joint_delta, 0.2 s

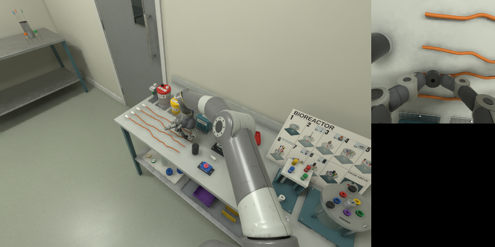R joints -20 72 24 50 -47 74 -50, 696 374 52, 0 0 -100, 32 95 0, 20, tips 0 -23 175, 30 126 156, 0 20 177, -30 126 156. Torso joints 788. Base. Camera 18 180 878, 67 20 -72, 28 -96 0

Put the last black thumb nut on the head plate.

R553424533613483478494485t500515495i500500500m500478491r500500500 T499 B500500500
